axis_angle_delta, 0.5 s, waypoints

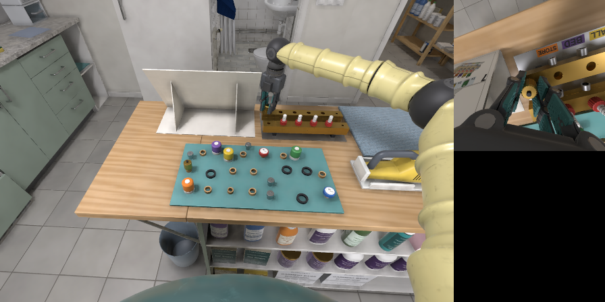R 909 -210 82, 0 3 -100, -64 -77 -2, 24. Base. Camera 131 -4 619, 70 -3 -72, -4 -100 0

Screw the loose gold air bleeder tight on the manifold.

position: 0.0 0.0 0.0; rotation: 0.00 0.03 -1.00 59.0; gripper: 0.0
base: 0.0 0.0 0.0
